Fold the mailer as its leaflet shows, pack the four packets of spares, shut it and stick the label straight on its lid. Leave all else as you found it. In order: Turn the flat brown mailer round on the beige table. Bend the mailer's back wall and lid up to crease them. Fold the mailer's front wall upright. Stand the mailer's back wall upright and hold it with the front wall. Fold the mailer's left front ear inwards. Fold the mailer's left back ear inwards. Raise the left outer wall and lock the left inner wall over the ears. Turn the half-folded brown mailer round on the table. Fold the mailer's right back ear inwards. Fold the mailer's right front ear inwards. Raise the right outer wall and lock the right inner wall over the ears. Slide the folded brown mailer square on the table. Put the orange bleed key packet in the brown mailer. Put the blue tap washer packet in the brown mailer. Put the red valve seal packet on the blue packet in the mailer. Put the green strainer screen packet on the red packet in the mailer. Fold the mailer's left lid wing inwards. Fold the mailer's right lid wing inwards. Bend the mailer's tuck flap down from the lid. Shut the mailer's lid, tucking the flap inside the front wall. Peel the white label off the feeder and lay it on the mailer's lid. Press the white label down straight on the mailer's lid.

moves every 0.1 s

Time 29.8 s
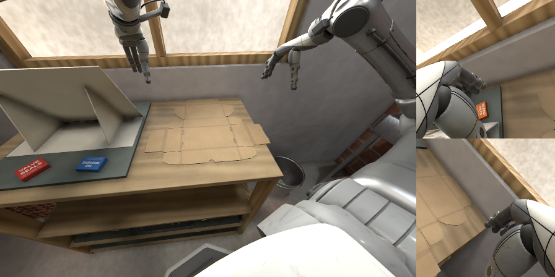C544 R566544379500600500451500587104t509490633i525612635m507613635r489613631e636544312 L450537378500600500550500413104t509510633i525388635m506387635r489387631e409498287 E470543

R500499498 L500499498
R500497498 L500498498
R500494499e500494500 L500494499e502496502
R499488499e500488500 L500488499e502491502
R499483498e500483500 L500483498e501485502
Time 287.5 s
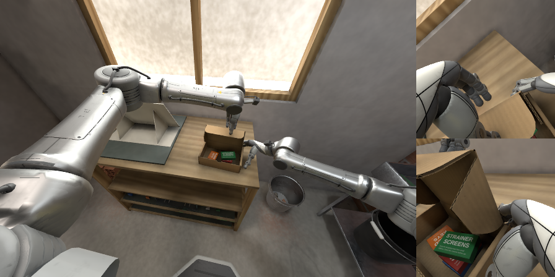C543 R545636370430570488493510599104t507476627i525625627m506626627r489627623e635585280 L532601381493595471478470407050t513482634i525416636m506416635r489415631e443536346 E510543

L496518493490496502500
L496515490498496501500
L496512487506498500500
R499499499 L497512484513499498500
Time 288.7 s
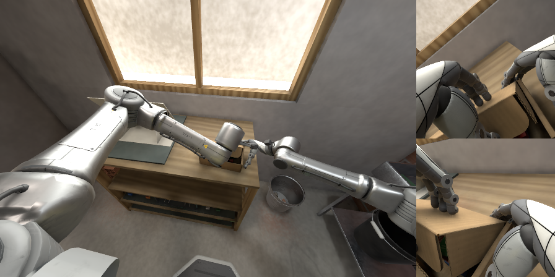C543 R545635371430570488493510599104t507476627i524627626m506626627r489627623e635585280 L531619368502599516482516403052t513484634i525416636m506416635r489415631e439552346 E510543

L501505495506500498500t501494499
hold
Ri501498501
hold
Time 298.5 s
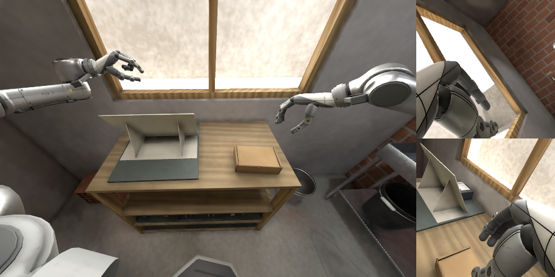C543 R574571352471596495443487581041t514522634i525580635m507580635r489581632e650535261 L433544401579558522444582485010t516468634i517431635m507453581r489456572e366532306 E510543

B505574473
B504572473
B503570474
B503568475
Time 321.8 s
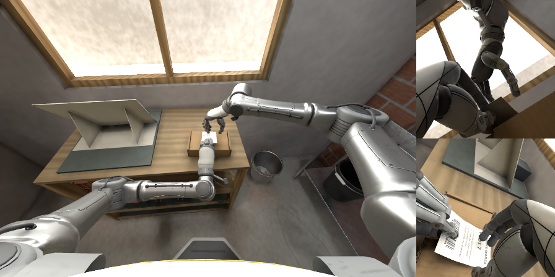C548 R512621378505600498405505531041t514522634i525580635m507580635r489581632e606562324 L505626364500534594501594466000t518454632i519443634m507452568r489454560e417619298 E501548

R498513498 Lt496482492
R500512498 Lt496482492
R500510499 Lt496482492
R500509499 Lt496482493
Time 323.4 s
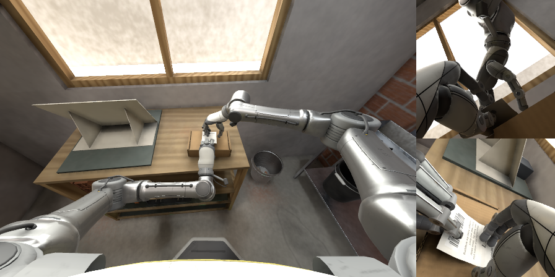C548 R511628379503600499405503531041t514522634i524579635m507579635r489581632e606567324 L505626364500534594501594466000t518456633i523443634m507452568r489454560e417619298 E501548

R501508498 L499499500
R501509498m499501501 L499498500i498499500
R502510498i501502501 L499497500t500500499i499499500
Ri502502501 L499496500t499503500i499496500
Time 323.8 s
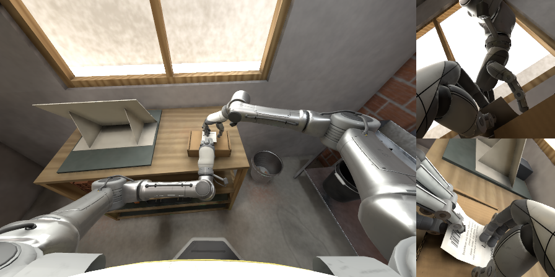C548 R511628379502600499405503531040t514522634i524579635m506579635r489581632e605568324 L505625364500534594501594466000t517457633i518442634m507452568r489454560e417619299 E501548

Rm500502501 L499495500t499508500i499492500m500500502r500502504
Ri502503501 L499496497t498510501i498492501m500501508r500503507
Rm500503501 L499497492t499510501m500501505r501503507
R501510497 L499499487t499507501i499497501m500503505r500501506
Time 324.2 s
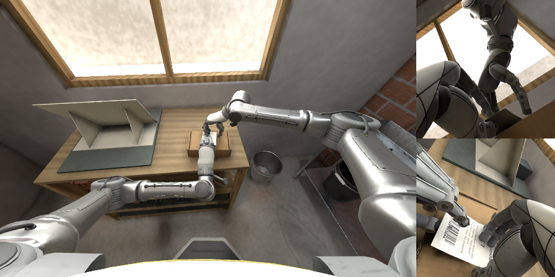C548 R511628379502600499405502531040t514522634i525579636m506578635r489581632e606568324 L505624363500534594501594466011t515470634i517433635m507453574r489457567e416619298 E501548

L500499484m500502504r500500504
Ri500503501m500504502 L501499481t500499499
Ri499505501 L501499480t501496499m500500502
Ri499506501m500505502 L501499482t501495499m500499502r500500501
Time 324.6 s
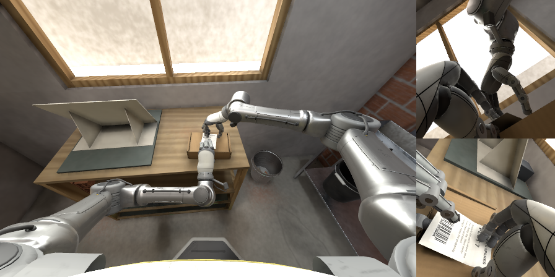C548 R510628378502600499405502530039t514522634i527577635m506578635r489581632e606568324 L505624358500533594501594467014t515473635i517432636m507455578r489457571e416621296 E501548

Rm500506502 L501499487t501494499
Ri498507501 Lt501494499
Ri498507501 L500500499m499499502
Rm501505502 Lt500499500
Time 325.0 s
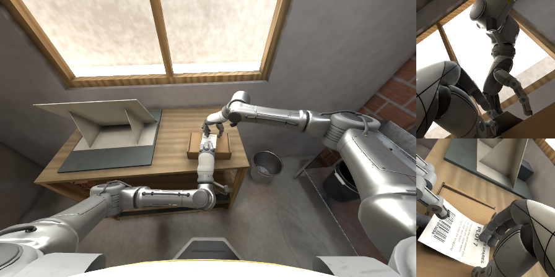C548 R511628379502600499405502531041t514522634i525579635m506579635r489581632e606568325 L505624356500533594501594467008t516467634i517432636m507454580r489457571e416622295 E501548

Ri498506501
Rm500506503
Ri499505501 L500501501
hold
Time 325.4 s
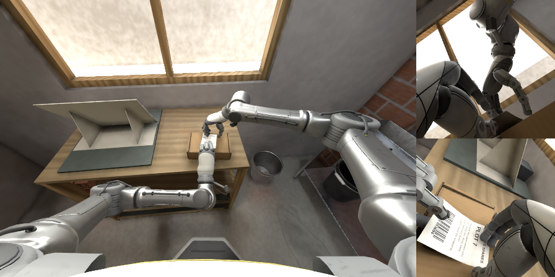C548 R511628379502600499405502531041t514522634i524580635m507579635r489581632e606568324 L505624356500533594501594467009t516467634i517432636m506453580r489457571e416622295 E501548

Rm500507503
Ri500504501
Ri501504501
Rm499508503
R502508500
R502504500
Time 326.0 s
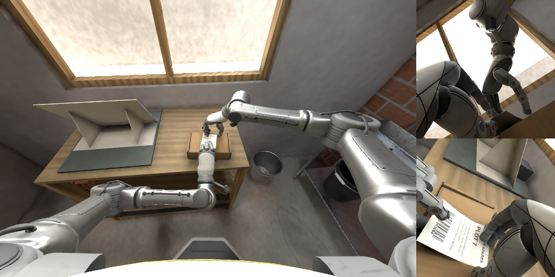C548 R511628379503600499405503531042t514522634i524581636m507580635r489581632e606568324 L505624356500534594501594466009t516467634i517432636m506453580r489457571e416622295 E501548

R502501500
R501498499i501503500
R501490499i501500500
R500482499i500497499m500505501
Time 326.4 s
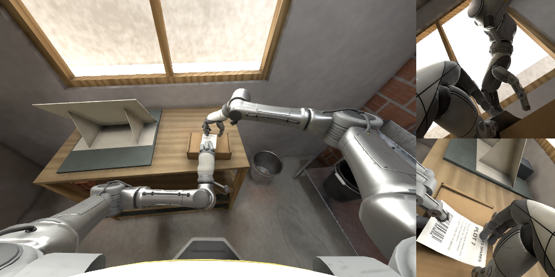C548 R511625378504600499405505531046t514522634i526583636m506586638r489581632e606566324 L505624355500534594501594466009t516467634i517432636m506453580r489457571e416621294 E501548

R500483499i499496499m500498498 L500499499
R499491498m500494498
hold
hold
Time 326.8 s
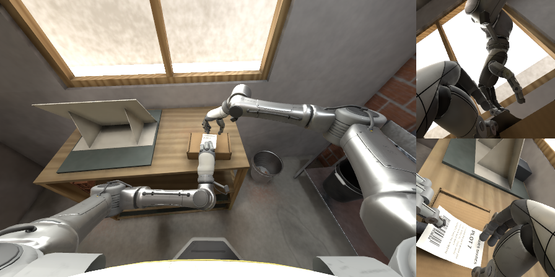C548 R511622378505600498405505531042t514522634i524580635m506581636r489581632e606564324 L505624355500534594501594466009t516467634i517432636m506453580r489457571e416621294 E501548

R511501493
R523501486e521497489
R530502483e527495485
R528502483e524497485
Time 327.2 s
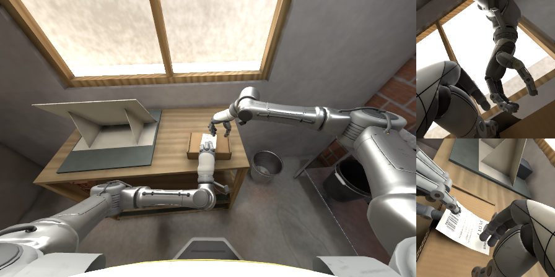C548 R520623373505600499405505531042t514522634i524580635m506580636r489581632e613563320 L505624355500534594501594466009t516467634i517432636m506453580r489457571e416622294 E501548

R521505487
R513507492
R506510495
R502511498
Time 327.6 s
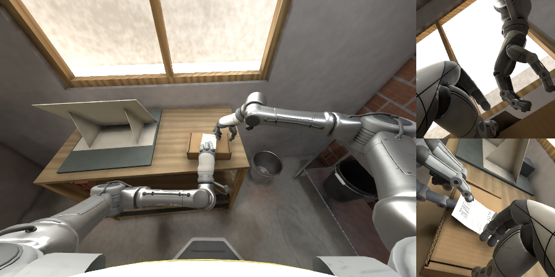C548 R525626370505600499405505531042t514522634i524580635m506580636r489581632e619564316 L505624355500534594501594466009t516467634i517432636m506453580r489457571e416622294 E501548

R500509499
R499506499
L501499499
Rm501500500 L502500499
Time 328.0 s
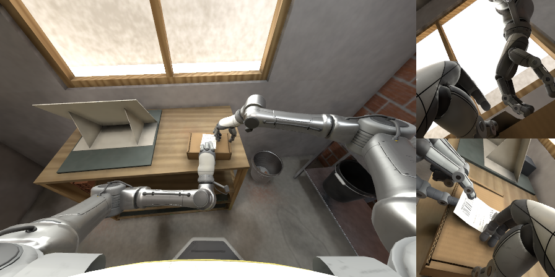C548 R525628371504600499405505531041t514522634i524580635m506579635r489581632e619565316 L506624355500534594501594466009t516467634i517432636m506453580r489457571e416622294 E501548

L503500499
L503499499
L503499499
L503499499e503498505
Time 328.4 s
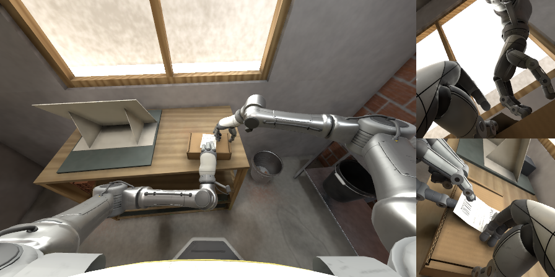C548 R525628371504600499405504531041t514522634i524580635m507579635r489581632e619565316 L507624355500534594501594466009t516467634i517432636m506453580r489457571e418622294 E501548

hold
hold
Rm500501501
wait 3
L500499499
L500498498
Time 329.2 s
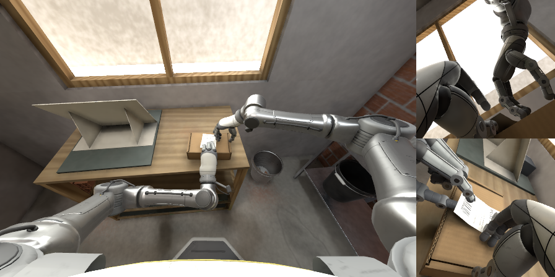C548 R525628371504600499405504531041t514522634i524580635m506579635r489581632e619565316 L507624355500534594501594466009t516467634i517432636m506453580r489457571e418621295 E501548

hold
hold
hold
R500502499499501499500m500502501 L495500499
R501503498 L492500500
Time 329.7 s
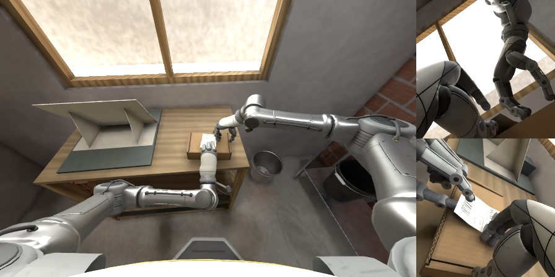C548 R525628371504600499405505532041t514522634i524580635m507579635r489581632e619565316 L507624355500534594501594466009t516467634i517432636m506453580r489457571e418621295 E501548

R501504498500501499500 L491499501
L493499503
R501505498499501499500m500501502 L495500504
L496500505
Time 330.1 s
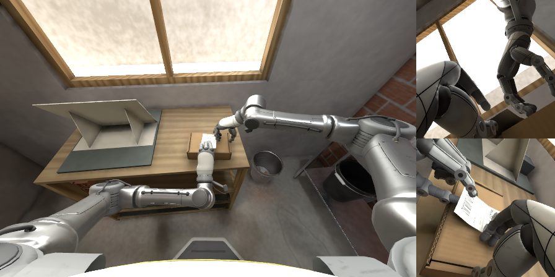C548 R525628371504600499405504532041t514522634i524580635m506580635r489581632e619566316 L504624356500534594501594466009t516467634i517432636m506453580r489457571e415621295 E501548

hold
Rm500502502
hold
hold
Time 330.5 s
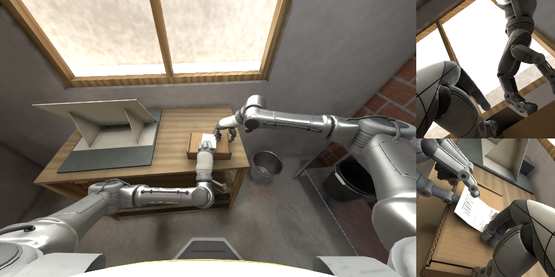C548 R525628371504600499406504533041t514522634i524579635m506579635r489581632e619566316 L504624357500534594501594466009t516467634i517432636m506453580r489457571e415620295 E501548

Ri501500500 Lt500497500i500504500
Rm501502502 L500501499t501496500i501506500
L500502499t501496500i501506500
L500502500t501496500i501506500
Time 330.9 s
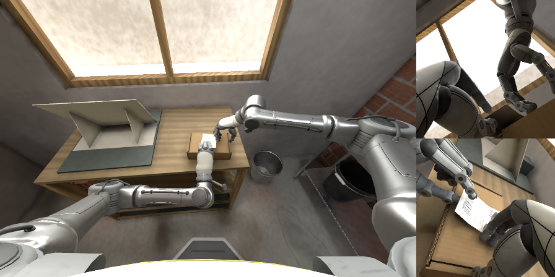C548 R525628371504600499406504533041t514522634i525579635m507579635r489581632e619566316 L504625357500534594501594466002t516464634i517437636m506453580r489457571e415620295 E501548

Rm500503503 L499502500t500496500i500506500
R502505498 L499502499t500496500i500506499
L500501499t500496500i500505499
Lt501496500
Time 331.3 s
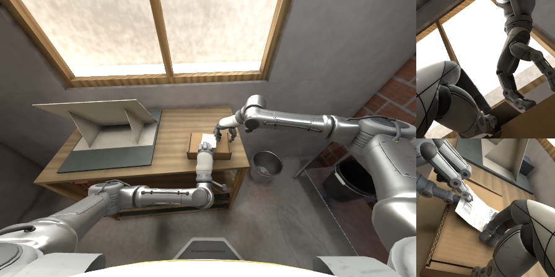C548 R525628371504600499406504533041t514522634i525579635m506580636r489581632e619566316 L504626357500534594501594466000t517459634i518444636m506453580r489457571e415621295 E501548

Lt501496500i500501500
Lt500499500
Lt501489496i502512496m500500498r500500498
Lt502479491i504522490m501500496r500500497
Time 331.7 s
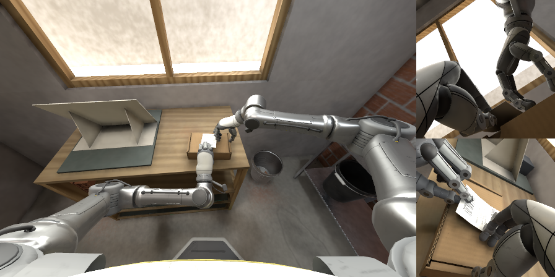C548 R525628371504600499406504533041t514522634i525579635m506580636r489581632e619566316 L504626357500534594501594466000t517458635i518444636m506453580r489457571e415621295 E501548

Lt503472487i506528486r500500497
Rm501503501 Lt503473487m500500497r500500497
Lt503473487i505527486m500500497r500500497
L501500499500499500500t503474488m500500497r500500497
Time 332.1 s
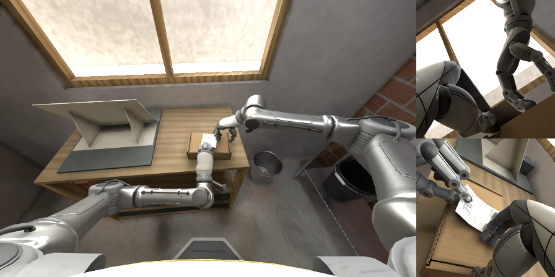C548 R525628371504600499406504533041t514522634i525579635m507580635r489581632e619566316 L504626357500534594501594466000t518456634i518445635m507453575r489457567e415621295 E501548

L502499499500497500500t503474488m500500497r500499497
Ri499500500 L503499499500496500500t502474488i505527486m500500497r500499497
Rm500503502 L504500499500496500500t503474488m500500497r500499497
L504500499500497500500t503474488m500500497r500499497
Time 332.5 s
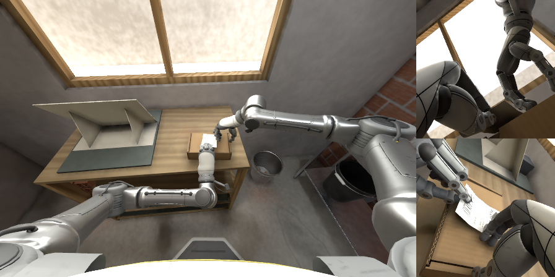C548 R525628371504600499406504533041t514522634i525579635m507580635r489581632e620566316 L505625357496534594502594467000t518456634i518446635m507453571r489456563e418622294 E501548

Rm500503503 L505500500500497500500t503474488m500499497
Lt503474488r500499499
Ri500501501 L502500500t503474488m500499498r500498499
Lt503474488
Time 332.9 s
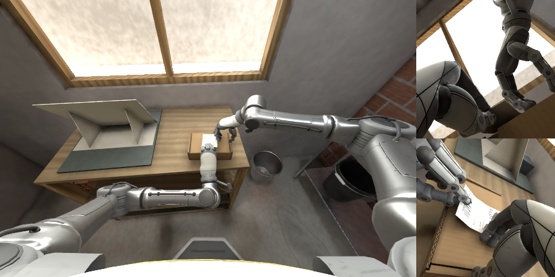C548 R525628371504600499406504533040t514522634i524579635m506578635r489581632e619566316 L505626357493534594503594467000t518456634i518445635m507452568r489454561e421623294 E501548

Rm500505502 Lt503474488
Lt502480492i504521490
Rm500506502 Lt501493498i501507498
Ri501501499 Lt500501500i500499500
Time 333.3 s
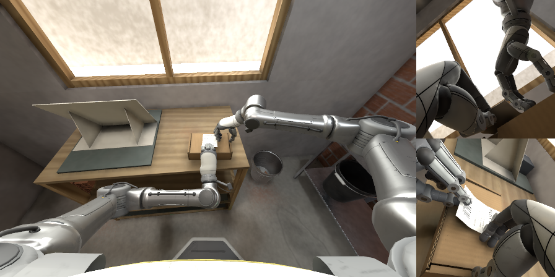C548 R525628371504600499406504533040t514522634i524579636m506578635r489581632e619566316 L505626357493534594503594467000t517456634i518445635m507452567r489453560e420623294 E501548

R500505499499500499500
Li500499500
Rm501507502 Lt500499499i500497500
Ri500499501m501507503 Lt500501499i499491501
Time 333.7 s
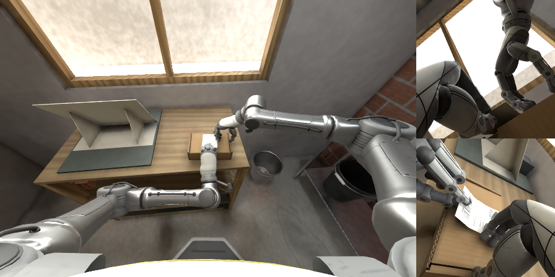C548 R525628371504600499406504533041t514522634i525580635m506578635r489581632e619566316 L505626357493534594503594467000t517459634i518446635m507452567r489453560e420623294 E501548

Lt499505499i498487499m500501504r500502503
Rm500508503 Lt498510500i497481500m500501506r500501505
Lt498511500i498487499m500500507r500501506
Ri499500500 Lt499509500i500497500m500500505r500501506
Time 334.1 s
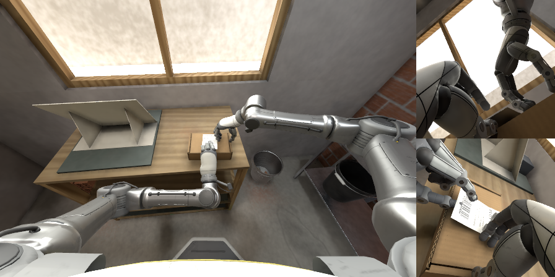C548 R525628371504600499406504533041t514522634i525580636m507578635r489581632e619566316 L506626357493534594503594467011t516468634i516429635m507453573r489454565e420623294 E501548

R500505498m500509503 Lt499506500r500501505
Li500503500m500500502r500502504
Lt499505501m500500502
Lm500500502
Rm501509502 Lm500500502
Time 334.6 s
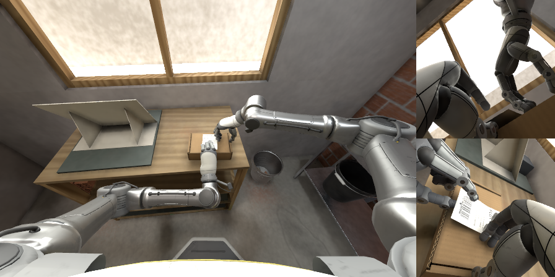C548 R525628371504600499406504533041t514522634i525580636m506579635r489581632e619566316 L506625357493534594503594467011t515469633i516431636m507453577r489457571e420623294 E501548

Ri500499499m501510502 Lt499505502m499500502
Lm499500502
hold
Lt499504501m500500501
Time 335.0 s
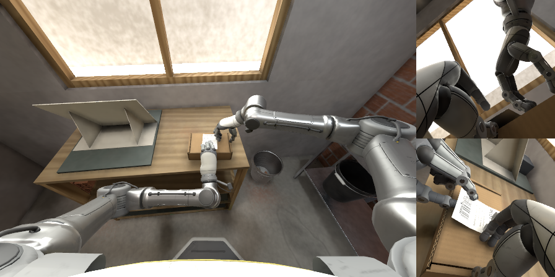C548 R525628371504600499406504533041t514522634i525579635m506579635r489581632e619566316 L506625357493534594503594467011t515469634i516431636m506453580r489457571e420623294 E501548

hold
Ri500501501
Rm501510504
L498500500
L498499500
L498498500
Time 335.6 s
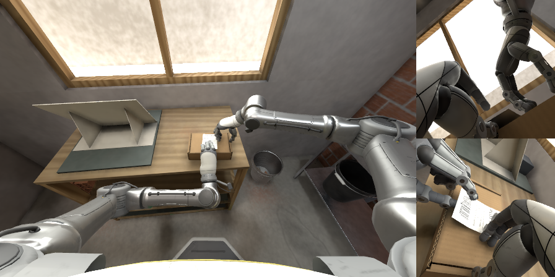C548 R525628371504600499406504533041t514522634i525579636m507580635r489581632e619566316 L505625357493534594503594467011t515470635i516431636m507453580r489457571e420623294 E501548

L497497500
Ri501501500 L497497499
L497497499t500501500
hold
